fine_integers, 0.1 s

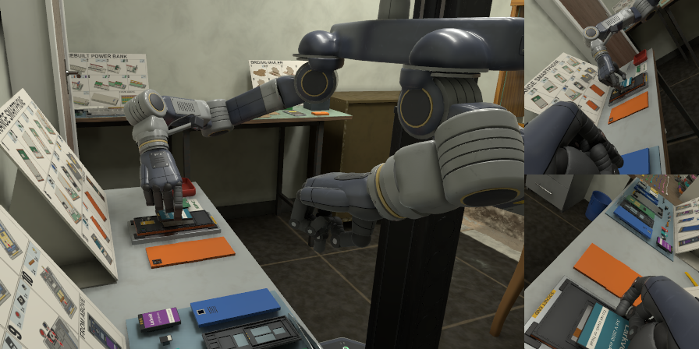R 473 -61 28, -9 0 -100, -1 100 0, 29, tips 17 18 107, 16 79 108, 6 45 63, -10 43 56, -22 42 51. L 356 332 134, 12 -32 -94, -32 88 -34, 0, tips 21 -44 81, 17 -48 125, 6 -44 75, -10 -40 66, -22 -39 60. Base. Camera 611 757 380, -36 -88 -30, -93 36 3
47316,-6111,2828,115,-30475,39,2884,1668,1801,10694,1579,7879,10804,602,4491,6274,-985,4317,5577,-2206,4192,5076,35612,33190,13416,-5301,29908,-5242,0,2135,-4413,8061,1718,-4784,12451,599,-4356,7475,-1023,-4017,6606,-2236,-3871,5995,0,0,0

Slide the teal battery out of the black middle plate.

49793,-6548,2775,117,-30222,-17,1383,1650,2420,10497,1677,7185,10649,603,4499,6275,-995,4340,5567,-2172,4194,5067,35634,33201,13401,-5301,29909,-5233,0,2128,-4404,8054,1682,-4856,12496,598,-4354,7463,-1028,-3946,6654,-2260,-3810,6037,-3,-5,1
